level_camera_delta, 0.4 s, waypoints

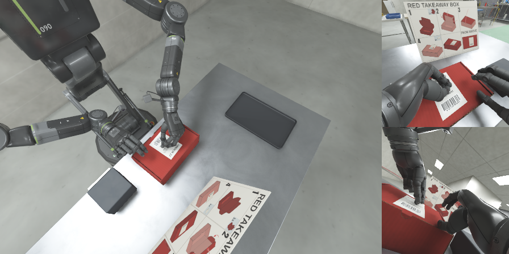R -187 645 250, 66 57 -48, 44 -82 -37, 37, tips 15 22 124, 24 74 125, 6 74 125, -10 40 66, -22 40 59. L -104 655 285, -42 82 -39, -67 1 74, 0, tips 15 -42 122, 24 -49 125, 6 -50 125, -10 -41 60, -22 -40 55. Base. Camera 747, 0 87 48, 100 0 0

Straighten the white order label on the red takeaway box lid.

R500501500500500500505t500495500i500499500m500500500r500500500l500500499 L459503519501500500500t502498499i499501499m500502499r500500500l500500500 B500500500
